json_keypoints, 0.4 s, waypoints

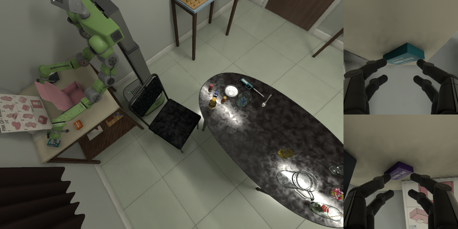R 750 -283 45, 72 -11 -69, 15 99 0, 37, tips 19 -26 147, 18 27 147, -18 23 146, -18 -22 146. L 855 257 51, 80 -11 -59, 14 99 0, 57, tips 19 38 147, 18 -35 147, -18 -35 146, -18 35 146. Base. Camera 97 1104 1092, -12 -34 -93, -78 61 -13
{"right": {"points": [664.3, -269.7, 127.3, 745.8, -310.8, 44.5, 754.5, -254.5, 44.6], "thumb": [19.2, -26.4, 146.6], "index": [18.4, 26.5, 147.0], "middle": [-18.4, 22.6, 146.5], "ring": [-18.4, -22.3, 146.3]}, "left": {"points": [759.8, 271.0, 122.2, 860.9, 295.7, 51.0, 849.9, 219.0, 51.0], "thumb": [19.0, 38.4, 146.6], "index": [18.4, -35.1, 146.7], "middle": [-18.4, -34.8, 146.4], "ring": [-18.4, 34.9, 146.3]}, "base": [0.0, 0.0, 0.000]}

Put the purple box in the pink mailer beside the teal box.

{"right": {"points": [682.9, -266.6, 136.0, 750.7, -332.5, 50.9, 776.2, -251.9, 50.8], "thumb": [18.4, -39.5, 146.4], "index": [18.4, 40.5, 146.8], "middle": [-18.4, 40.2, 146.5], "ring": [-18.4, -39.3, 146.3]}, "left": {"points": [774.3, 284.5, 120.4, 882.9, 318.8, 53.7, 861.4, 210.9, 54.0], "thumb": [18.8, 52.4, 146.9], "index": [18.4, -52.1, 146.7], "middle": [-18.4, -51.9, 146.4], "ring": [-18.4, 52.0, 146.4]}, "base": [0.2, 0.0, 0.000]}
